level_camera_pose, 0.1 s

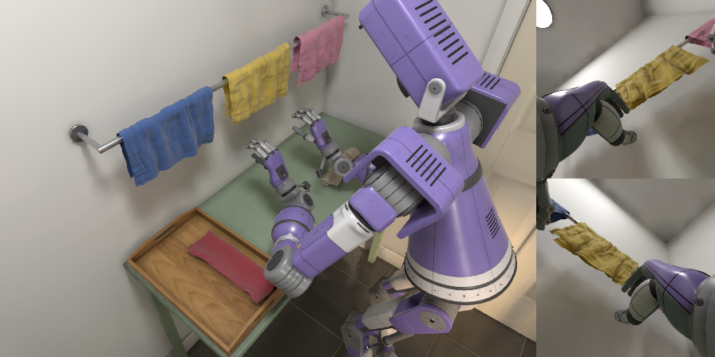R 82 718 1073, -75 -2 66, 2 -100 -1, 38, tips 15 20 124, 21 73 125, 4 73 125, -12 74 121. L -56 708 907, -75 -3 66, -2 100 2, 38, tips 15 -21 125, 21 -73 125, 4 -73 125, -12 -74 121. Base. Camera 972, -1 68 74, 100 2 0
R520680518425498566502400499038t500500500i500500500m500500500r500500500 L486677477425497566498600502038t500500500i500500500m500500500r500500500 B500500500

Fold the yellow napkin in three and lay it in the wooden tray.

R518675519425483564513401489038 L484672478425484564488599511038r500501500
